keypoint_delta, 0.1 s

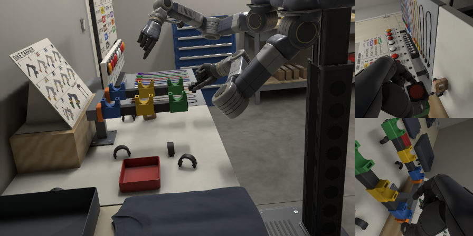R -155 265 1548, -50 87 -2, 4 0 -100, 33, tips 15 14 124, 15 79 125, 6 44 74, -10 40 66, -22 39 60. L 41 408 1505, -87 49 -5, 6 0 -100, 20, tips 16 -21 124, 16 -68 125, 7 -45 63, -10 -43 56, -22 -42 51. Base. Camera 560, -3 34 94, 100 8 0

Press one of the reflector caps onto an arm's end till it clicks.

R500500499500500500500500500t500500500i500500500m500500500r500500500l500500500 L493499499499501517501501487t502477494i503522493m500500500r500500500l500500500 B500500500
